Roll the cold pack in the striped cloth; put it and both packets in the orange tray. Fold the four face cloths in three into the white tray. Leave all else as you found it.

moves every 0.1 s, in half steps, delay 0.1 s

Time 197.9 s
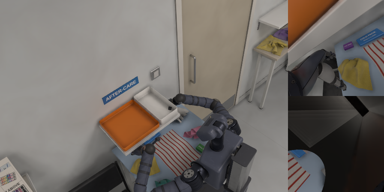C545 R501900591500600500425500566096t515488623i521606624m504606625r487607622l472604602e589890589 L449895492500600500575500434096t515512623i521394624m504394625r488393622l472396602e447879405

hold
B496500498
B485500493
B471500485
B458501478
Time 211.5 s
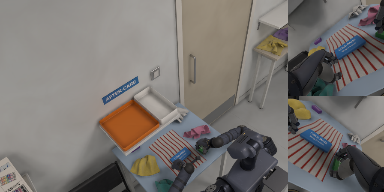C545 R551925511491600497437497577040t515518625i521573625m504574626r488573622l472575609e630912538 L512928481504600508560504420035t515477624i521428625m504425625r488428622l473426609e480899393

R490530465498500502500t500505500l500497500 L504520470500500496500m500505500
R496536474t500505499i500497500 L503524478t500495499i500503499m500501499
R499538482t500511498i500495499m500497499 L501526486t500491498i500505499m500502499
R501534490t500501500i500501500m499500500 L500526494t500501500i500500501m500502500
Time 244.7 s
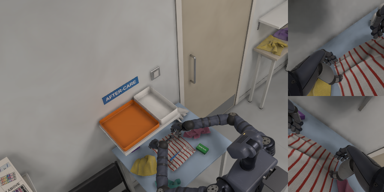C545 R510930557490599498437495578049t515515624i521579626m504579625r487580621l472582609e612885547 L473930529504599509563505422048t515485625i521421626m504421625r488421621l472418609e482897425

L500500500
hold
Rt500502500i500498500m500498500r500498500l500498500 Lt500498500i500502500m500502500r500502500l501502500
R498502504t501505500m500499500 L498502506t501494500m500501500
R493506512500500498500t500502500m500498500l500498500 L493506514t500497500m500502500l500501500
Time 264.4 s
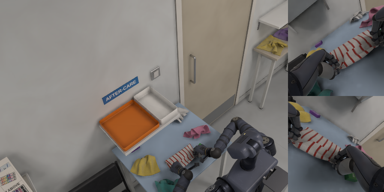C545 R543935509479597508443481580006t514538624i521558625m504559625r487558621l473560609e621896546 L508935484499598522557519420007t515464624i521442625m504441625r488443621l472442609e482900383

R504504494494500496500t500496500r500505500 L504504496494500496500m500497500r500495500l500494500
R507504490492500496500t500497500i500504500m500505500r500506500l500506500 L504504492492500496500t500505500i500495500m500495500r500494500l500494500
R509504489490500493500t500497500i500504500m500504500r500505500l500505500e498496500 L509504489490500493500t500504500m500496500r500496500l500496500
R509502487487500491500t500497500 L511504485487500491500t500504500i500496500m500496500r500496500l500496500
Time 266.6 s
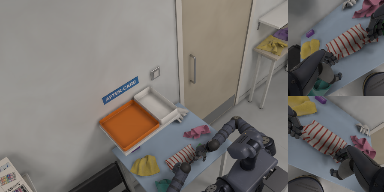C545 R550928500500598479443517581036t515521624i521572625m504573625r487573622l473575609e620894546 L515928473519598493556483419036t515479624i521428625m504427625r488427621l472425610e478894389

R502496504502498500500t500496500i500503500m500503500r500504500l500504500 L500496506t500504501i500496501m500497500r500497500l500497500
R505492508504496500500t500497500m500503500 L501492512502500502500
R507488512506496500500t500496500i500504500m500504500r500504500l499504500e507482508 L503488516504500504500t500504500i499496500m500496500r500496500l500496500
R507486514506496500500t500497500m500504500r500503500 L503486520506500506500t500503500i499497500m500497500r500497500l500496500
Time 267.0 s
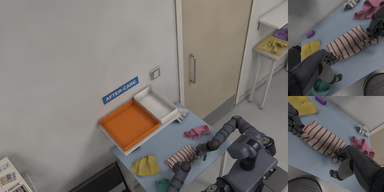C545 R551927501500598481442516580043t515518624i521576625m504576625r487577622l473579609e620894547 L515927475518598494557484419043t515482625i521424626m504424625r488424621l472422610e478895391

R507488514506496500500t500496500i500504500m500504500r500503500l500503500 L503488522506500506500i500498500m500497500r500497500
R507490514506496502500t500496500i500504500m500504500r500504500l500504500 L502490524504500506500t500504500i500496500m500496500r500496500l500496500
R507492516504496502500t500496500 L502492524504500506500
R507496518504496500500t500495500i500504500m500504500r500505500l500504500 L502496526502500506500t500505500i500495500m500495500r500495500l501496500
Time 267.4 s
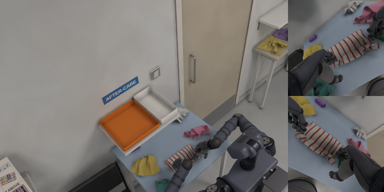C545 R552924505499599485439511579053t515513624i521581625m504581625r487581622l472584609e623890549 L515924480514599497557490419051t515486625i521420626m504420625r488419621l472417610e478896397

R507498518506496500500 L502498528502500506500i500497500m500497500r500497500
R507500520506496500500t501495500i500505500m500505500r500505500l501501501 L502500530502502506500t500505500i500496500m500496500r500495500l501498500
R509500523506496500500t501497500m500503500r500503500l500502500 L502500530502502506500i500497500m500497500l500497500
R509500523506496498500t500495500i500505500m500505500r500505500l500504499 L504500532502500506500t500505500i500495500m500495500r500496500l500495499
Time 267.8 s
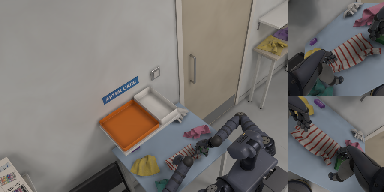C545 R553924509500599489437508577063t515508624i521586625m504586625r487586622l473588610e627889550 L515924487509600498557493418061t515491625i521415626m504415625r488414621l473413610e478898404

R508500525508496499500t500497500m500503500r500503500 L504500534502500506500i500496500m500496500r500497500
R506500524508496501500t500494500i500505500m500505500r500505500l499507498 L502500536502502506500t500505500i500495500m500495500r500495500l500496499
R506500524506496500500t500497500i500503500m500503500r500503500 L502500536500502506500t501505500i500496500m500496500r500495500l500497499
R507500522506496498500t500495500i500505500m500506500r500505500l500505498 L504500536500500506500t501505500i500496500m500496500r500496500l500496499
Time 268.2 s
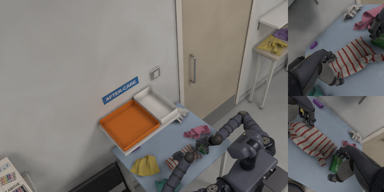C545 R555924515500600495434504575073t515503624i521591625m504591625r487592622l472592608e632887551 L516924494505600499557496418072t515497625i521409626m504409625r487409621l473408608e480899412

R507500522506496498500m500503500 L504498536502500504500t500505500i500496500m500495500r500496500l499495498
R505500520504496500500t500494500i500505500m500506500r500505500l500504498 L502500534502502504500i500496500r500496500
R503500518504496502500t500497500m500503500 L500500534t500504500i500495500m500495500r500495500l500495498
R503500518504498502500t500495500i500505500m500505500r500505500l500504498 L500500534502500502500
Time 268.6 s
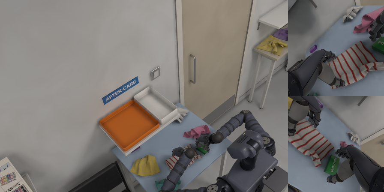C545 R556924520500600498432502573085t515497624i522597625m504597625r487597622l473596606e636886552 L516924502501600499556498417083t515503625i521404626m504404625r487404621l472403606e482899420

R501500514 L500500532502500502500t500504500i500496500m500496500r500496500l500496498
R499506512502498500500t500495499m500505500r500505500l499506497 L500506530504500502500
R499514510502498502500i499503500 L498512530t500503500i500497500m500496500r500496500l500497498
R501518508502500502500t500496499i499504499m500505500r501505500l499505497 L496518526502500502500l500498499
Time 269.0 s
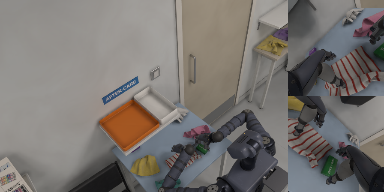C545 R556925523500600500431500572095t515492624i522601625m504602625r487603622l472600604e639886552 L516925509500600501556501417093t515507625i521399626m504400625r487399622l472399604e483900425

R499516508t500498500m500502500r501502500l500502499e506500500 L497518522t500502500i500499500r500498500
R500512504t500498500i500502500m500503500r500502500l500503498 L499514516
R498506502 L499508510t500501500
R500504500
